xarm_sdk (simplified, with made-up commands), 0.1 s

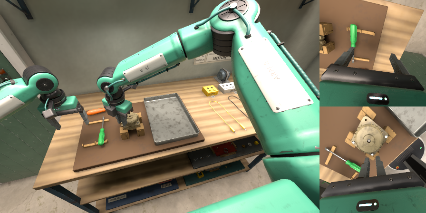R 545 41 140, 0 1 -100, -68 -74 -1, 17. L 564 236 162, 0 -1 -100, 0 100 -1, 98. Base. Camera 136 -20 582, 71 -19 -68, -26 -97 0
right.set_servo_cartesian([545.1, 40.6, 139.6, -179.5, 0.2, -42.5])
right.set_gripper_position(132)
left.set_servo_cartesian([564.2, 235.5, 162.2, -179.6, 0.2, 179.9])
left.set_gripper_position(757)
base.move(0.0, 0.0, 0.0)

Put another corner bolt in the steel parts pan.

right.set_servo_cartesian([545.9, 40.7, 123.5, -179.5, 0.2, -42.4])
left.set_servo_cartesian([564.5, 235.6, 162.0, -179.7, 0.1, 179.9])
base.move(0.0, 0.1, 0.0)
